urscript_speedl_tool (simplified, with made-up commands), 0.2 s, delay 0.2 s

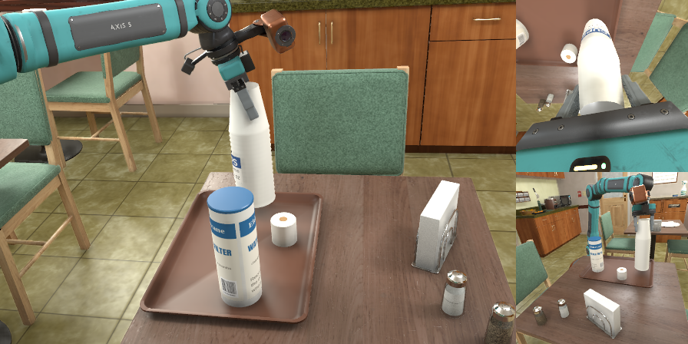R -49 418 1047, 32 95 5, -14 0 99, 69. Camera 1438, -4 49 87, 100 8 0

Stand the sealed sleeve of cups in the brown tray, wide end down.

speedl(in_tool([0.038, -0.004, 0.064, 0.00, 0.00, 0.00]), a=5)
rq_move(101)
